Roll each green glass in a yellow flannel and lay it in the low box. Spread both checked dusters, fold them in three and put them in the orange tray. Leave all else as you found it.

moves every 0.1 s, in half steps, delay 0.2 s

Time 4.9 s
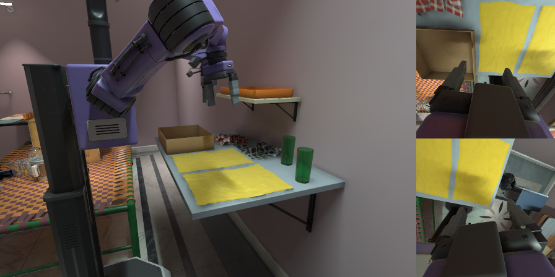C515 R513523438516599497573486433094e489476358 L498531532500600500518500402084e419461558

R534530518493454485500 L480520493500522500500
R534530520493454483500 L480520493500522500500
R535528522495454483500e519532503 L480520493500520500500e493516518
R535528522495454483500 L480520493500520500496
R535528522495454483500 L481520495500520500500
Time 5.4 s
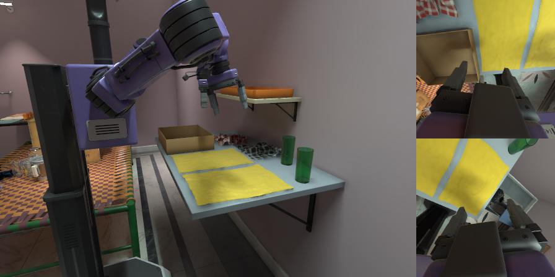C515 R520529442527596500588475460094e493481359 L494535531500600500504500400080e417463561

R535530522495454483500 L481520495500520500500
R535530524495454485500 L481520495500520500500
R535530524493454485500 L479520494498520500495
R535530524493454485500 L480520493500520500500
R535528524493454483500e512536500 L480520493500520502500
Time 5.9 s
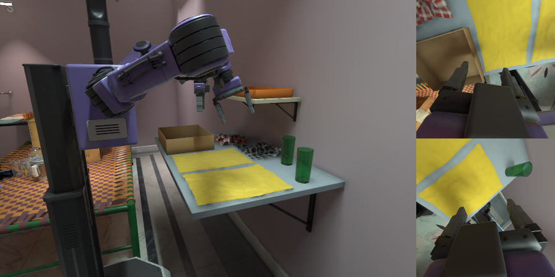C515 R528536447538592508593463495094e496488360 L489540530501600500488500401071e415466565

R535528524495454483500e510538498 L480520493500520502500
R535528524495454483500 L480520493500522500496
R535530526495454483500 L480518493500520500500
R535530526495454483500 L479518494500520500500
R536530528493454483500 L479518496500520500500
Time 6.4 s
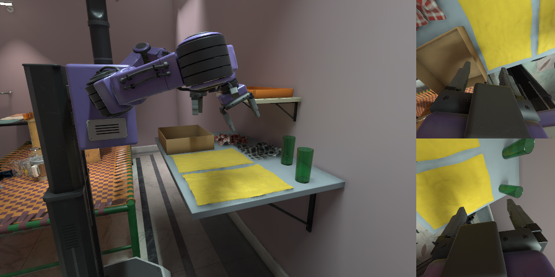C515 R535542452544588517584453526094e498495360 L485544529500600500474500404067e413468567

R535530526490456481500 L479520494500520500496
R537528526486460480500 L481520495500520500500
R535528524483462477500 L480520493500520500500
R537528524481464473500 L481520495500520500500e495520515
R537528526480464471500 L480520493500522500496
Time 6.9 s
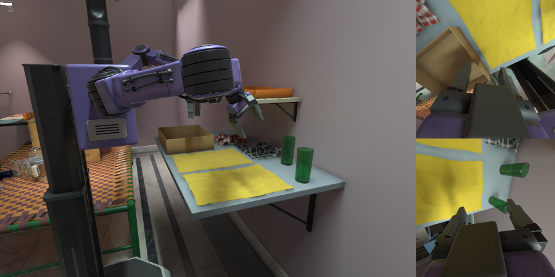C515 R542548458548584525566446553094e500499362 L481548527500600500460500408063e411470569

R538528528480466471500e514518522 L480520493500520500500
R538526528480466471500e515524526 L480520493500520500497
R538528528478466471500 L481520495500520500500
R538526528478466471500 L479520494500520500500
R538526530478464471500 L479520494500520500500
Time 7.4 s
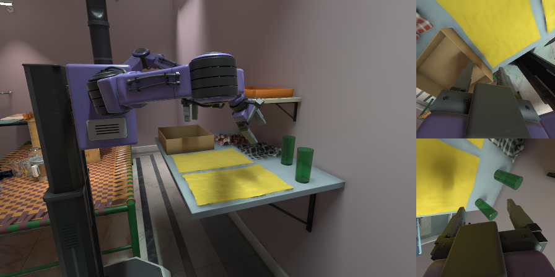C515 R550554463558577527539445574094e503502367 L477552526500600500447500415056e410474572

R538526530481466473500 L479520494500520500496
R538526532480464471500 L481520495500520500500
R538526532480466471500 L480520493500522500500
R538528532478464471500 L480520493500522500500
R539526534478466471500 L480520493500520500496
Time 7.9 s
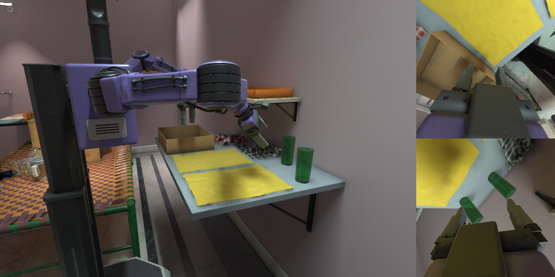C515 R557558469564570531512452587094e505504371 L474556525501600500437501422052e409476573

R539528534479466473500e509516525 L481520495500520502500
R539528535481466473500e509520527 L481520495500520500500
R541530535481464473500 L479520494500520500500
R543528535480464471500 L480518493500520500495
R541530537480464471500 L479520494500520500500
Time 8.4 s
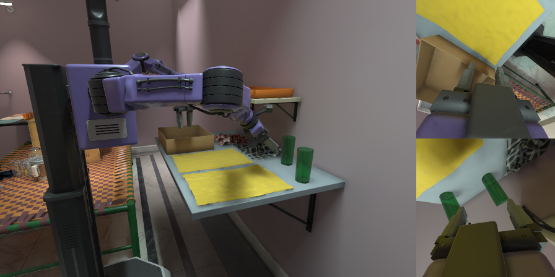C515 R566565476569562538478468592094e508508378 L469560524500600500425500434048e408479575

R541530537480466471500 L480520493500520500500
R544532539478466471500 L480520493500520500500
R544532539481466473500 L480520493500520500496
R546534538483472477500 L481520495500520500500
R548536540487478482500e506526552 L479520496500520500500e494520509
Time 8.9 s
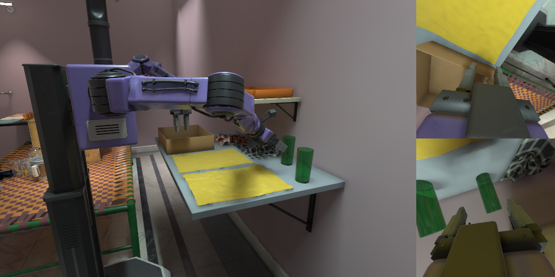C515 R575571484570554547451488586094e509510386 L465564523500600500416501445039e407482577

R552536541 L480520493500522500500
R557538542497494494500 L480520493500520500496
R559542544 L480520493500522500500
R559544544 L481520495500520500500
R552538537 L483516495500518500500
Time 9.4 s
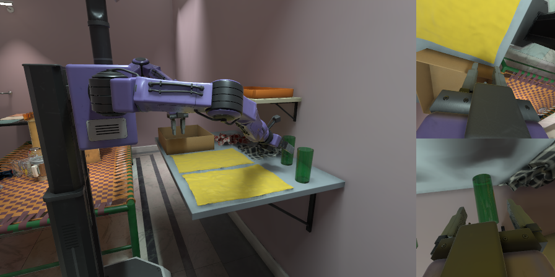C515 R585579492569550552440500580094e510516399 L461568521500600500409500458035e406485578

R540528531 L485512497500514500500
R526514520 L491508498
hold
hold
hold
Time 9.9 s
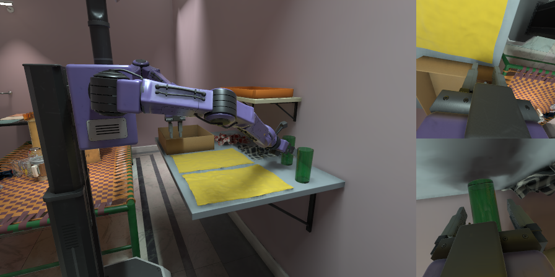C515 R594585499569550552440500580094e508521413 L458571521501600500405501468035e405486579

hold
hold
R504500499500500500494
R506500499
R506500497500500500494
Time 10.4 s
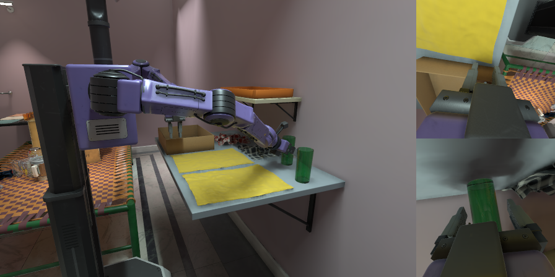C515 R594585499569550552440500580088e508521413 L458571521500600500405501468035e405486579

hold
R502500500500500500494
hold
R500500500500500500494
hold
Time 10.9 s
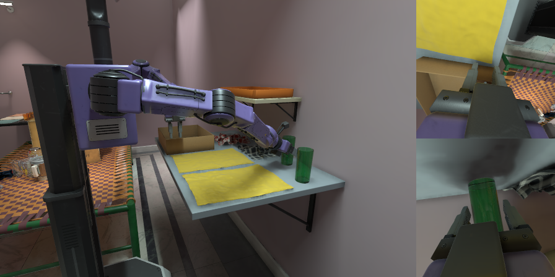C515 R595585499569550552440500580076e507521414 L458571521501600500405501468035e405486579

R500500498500500500494
hold
R500500500500500500494
hold
R500500500500500500494
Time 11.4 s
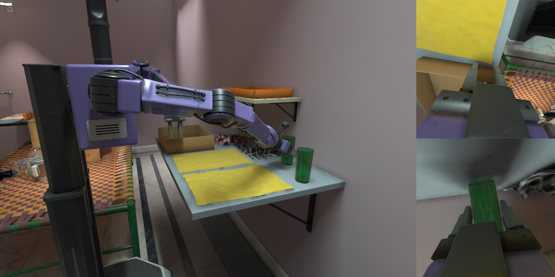C515 R595585499569550552440500580060e507521413 L458571521501600500405501468035e405486579

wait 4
R498490498
R493478495
R486462492
R480454490500502502500
R469458487504508509500e512462463
R457468488506516521500e508460464
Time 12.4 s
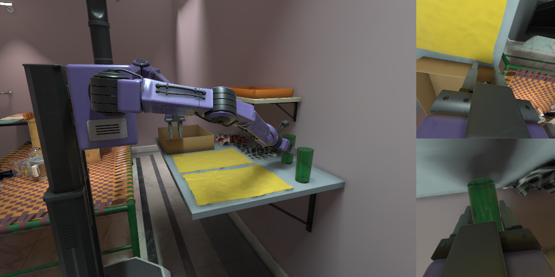C515 R594583498569550552440500580060e508519411 L458572521500600500405500468035e405486579

R443478490509524529500
R429482493510528533500
R416486497510530535500
R409486503510532535500
R403490506511532537500
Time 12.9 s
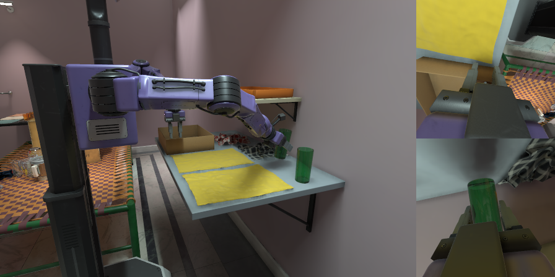C515 R584576496567558546452487587060e510510403 L458572521500600500405500468035e405486579

R402494508511532537500e499480494
R404496510511530537500e500486498
R408498509511530537500e500494500
R416500509511530537500
R423504510511532537500
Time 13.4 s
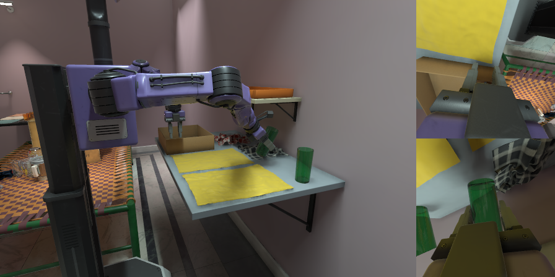C515 R565575497560571537477471593060e510505401 L458571521500600500405501468035e405487579

R429506511510532535500
R432504515512532534500
R434504514512530534500
R435504514513530536500
R435506514511530537500e499502514
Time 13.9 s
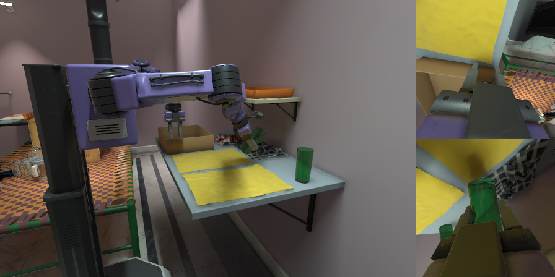C515 R550575499549582531506461592060e510504404 L458571521500600500405500468035e405486579

R437506514511530537500e500506510
R438506516510530535500e500508512 Le498504502
R440506517510530535500e499508508
R440506517510532535500
R442508517510532535500
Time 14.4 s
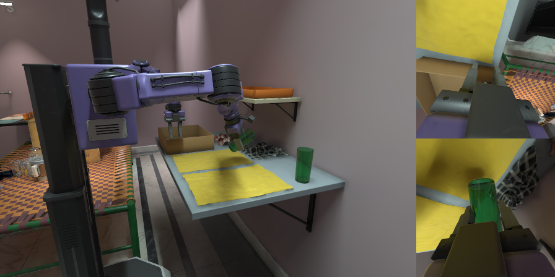C515 R537577502533590529535459584060e509504406 L458571521500600500405500468035e405487579

R442508519512530534500
R442508519513530536500
R442508519513530536500
R444508518511530537500
R444510518510530535500
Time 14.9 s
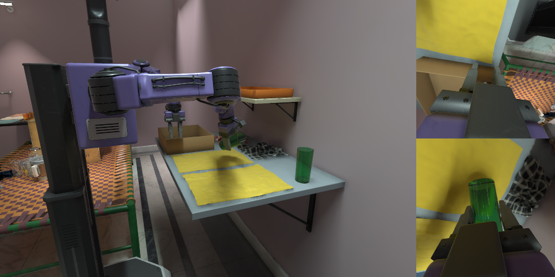C515 R525578506517593531562465570060e509506408 L458571521501600500405501468035e406487579

R445510520510530535500e500522500
R442510519512530534500e502524498
R443510521512530534500
R444512518512530534500
R444518518510528533500
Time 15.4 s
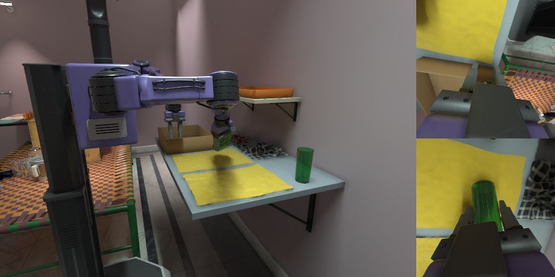C515 R515581510503593535581477554060e509509409 L458572521500600500405500468035e405487579

R440530519509526529500
R440544517509522527500
R450550515508518523500
R463548511508516519500e496540503
R481540506e496534503
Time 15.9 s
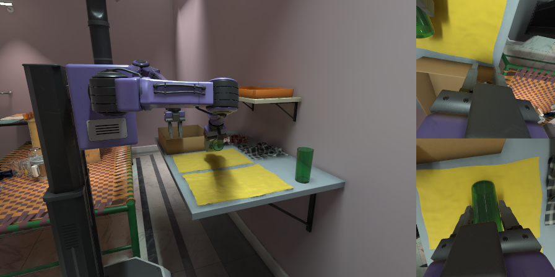C515 R502586514489589544594494534060e509514409 L458571521500600500405501468035e405487579

R490532502
R498522500
hold
R500506500
R500504500
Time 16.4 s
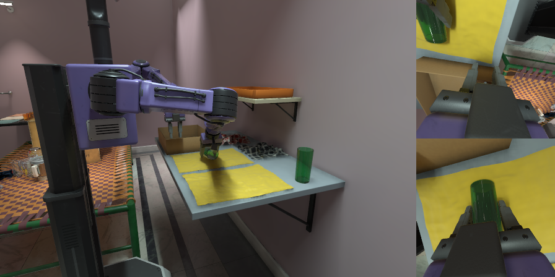C515 R499594515486587547596500529060e508519410 L458571521501600500405501468035e405487579

hold
hold
hold
hold
R500502500
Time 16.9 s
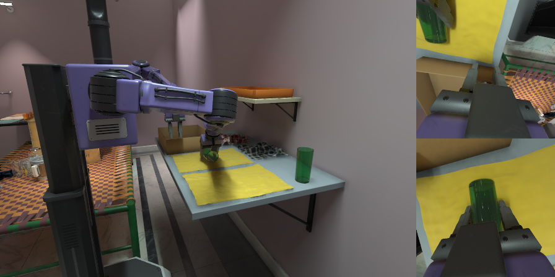C515 R499595515486587547596500529060e508520410 L458571521500600500405501468035e405487579

hold
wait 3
R500500498500500500510
R500500498500500500508
hold
hold
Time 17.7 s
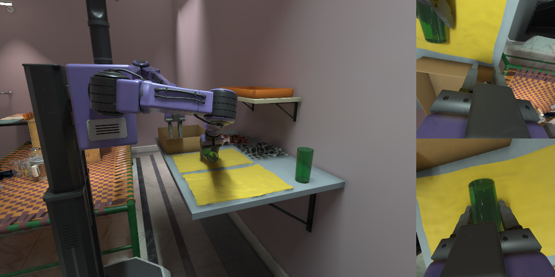C515 R499595515486587547596500529067e508520410 L458571521501600500405501468035e405487579

R500500500500500500515
hold
hold
hold
hold
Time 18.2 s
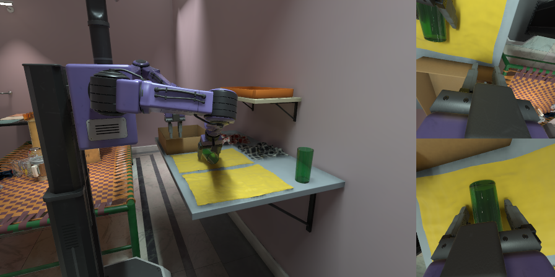C515 R499595515486587547596500529083e508520410 L458571521501600500405501468035e405487579

hold
R501490496 L500506500
R504478489500500500503 L500512500
R507462480 L500522498
R507448472498500500489 L498530498
R501438459487500498500e507450474 L498534498
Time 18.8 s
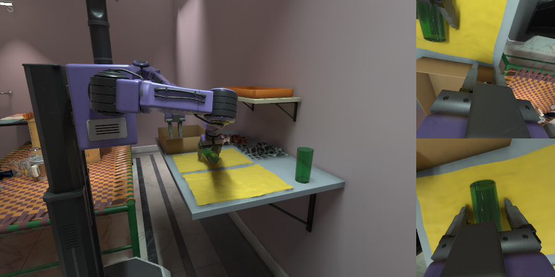C515 R499593514486587547596500529086e509518408 L458573521501600500405501468035e406487579

R492432447477498494489e505438483 L498536498
R472440436468498490500e501426494 L500536498
R454456425461496487488e497424505 L500536500500500500500
R431482415459496487500e495430505 L500538500
R416504408461496487489e492442514 L500538500
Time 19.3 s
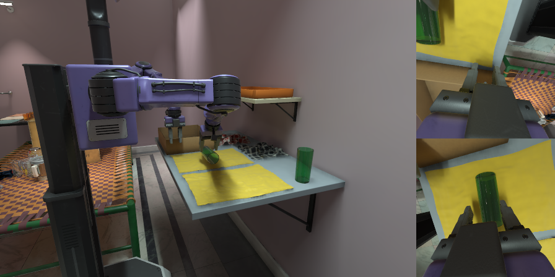C515 R498581505489593536596500530052e510506404 L458580520500600500405500468035e409490579

R405524406461498489500e490452524 L500538498
R404536408463498488493e490460532 L500536498
R417542424466498490500e488472545 L500536498
R434546441472498491500e489486549 L500536500
R455550464e493506540 L500536500
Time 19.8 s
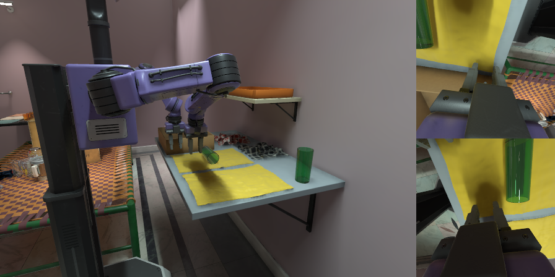C515 R481583487497599511595500531033e508496409 L458587520500600500405500468035e413493579

R469554477 L500536500
R481550487 L500532498
R490542492498500500500 L500524498
R495526497 L500514500
R498514498
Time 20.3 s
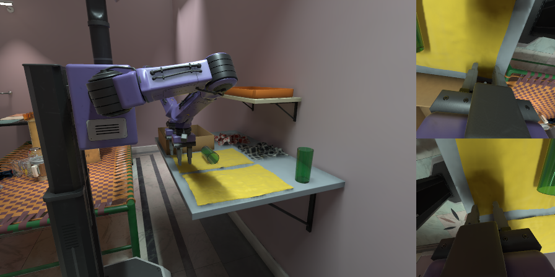C515 R472593480500600501595500532033e507498415 L458594520500600500405500468035e416496578

L500502500
hold
hold
hold
R500506500 L500506500
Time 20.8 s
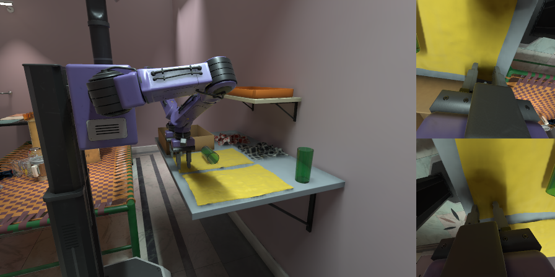C515 R472596480500600500595500532033e507499416 L458596520500600500405500468035e417496578

R500510500 L500510500
R500514500 L500514500
R500512500 L500512500
hold
L500504500500500500497
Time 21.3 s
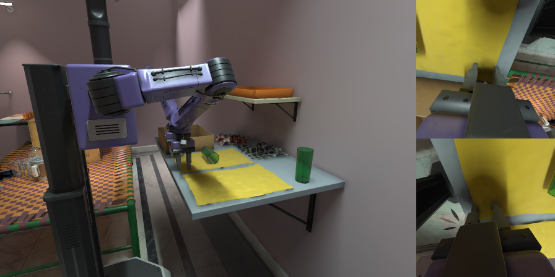C515 R472597480500600500595500532033e507500416 L458597520500600500405500468035e417497578

L500504500500500500496
hold
hold
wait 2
R504502501500500500491 L502502502500500500494
R507502503500500500490 L505502503500500500490
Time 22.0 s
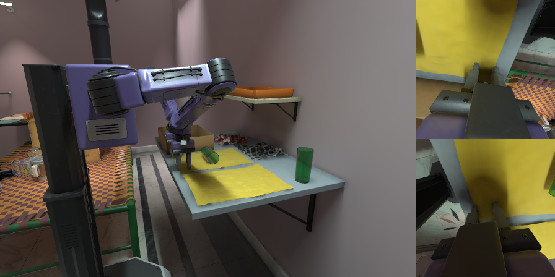C515 R472598480500600500595500532033e507500416 L458598520500600500405500468031e418497578

R509502502500500500490 L509502504500500500492
R511502504500500500490 L511502504498500500490
R511502504 L511502504
R513502504500500500493 L511502504500500500494
R513502502 L511502504
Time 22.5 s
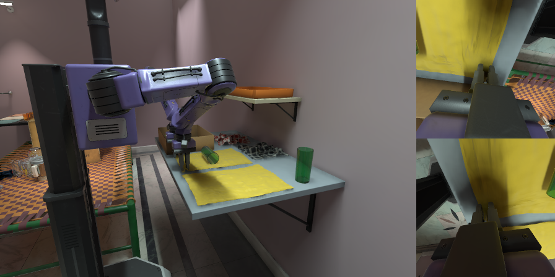C515 R473598481500600500595500532014e507500416 L459598520500600500405500468013e418497578

R513502502e503508493 L511502504500500500495
L509502504500500500495
R508502501
L503502504
hold
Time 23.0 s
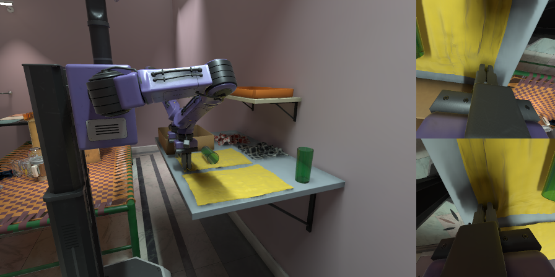C515 R475598481500600501595500532009e507501415 L461597521500600500405500468006e419497577

hold
hold
R504492499 L502490502e496502501
R506480501 L505478503
R511462502 L511460504
R517448503 L516448507
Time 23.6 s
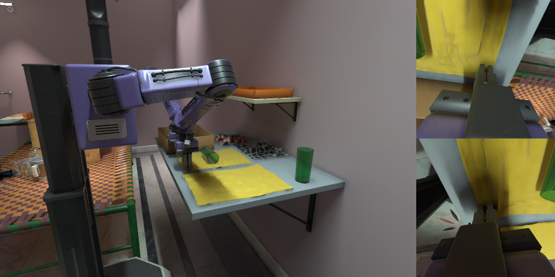C515 R476597481500600501595500532008e507501415 L462597521500600500405500468005e418497578

R520438507500500500495e499468482 L520438507
R523436506 L524434508
R526438507 L528436509
R532440508 L532438510e491476496
R537444513 L539442511e497480494
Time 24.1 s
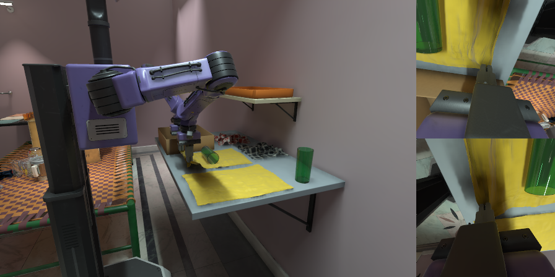C515 R479586482500600501595500532002e507494411 L465586523500600500405500468002e415491577

R543448514 L543446514
R548456516 L552454515
R554462516 L556462518
R556470518e501500496 L561470519
R561476519e502506500 L563476521
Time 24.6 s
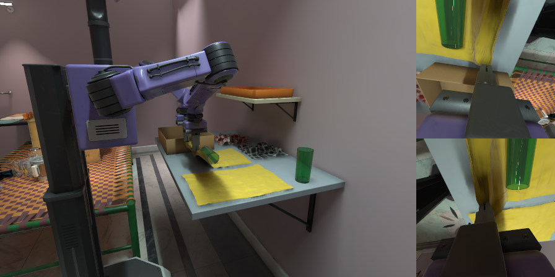C515 R487576485500600501595500532002e506490409 L474575525500600500405500468002e416487576

R563486521e503512504 L565484521
R564494519e503514506 L565494521
R564504519e503518514 L565504521
R562514519e503522516 L565514521
R559526520e503530518 L563526521
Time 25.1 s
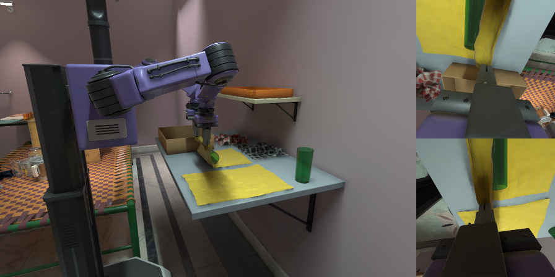C515 R498572489499600500595500532002e507491409 L485571529500600500405500468002e421486573

R554536518 L559536520
R546540516 L548542516
R537542512 L535544512
R526538507 L521542506
R517534505 L513540504e516526497
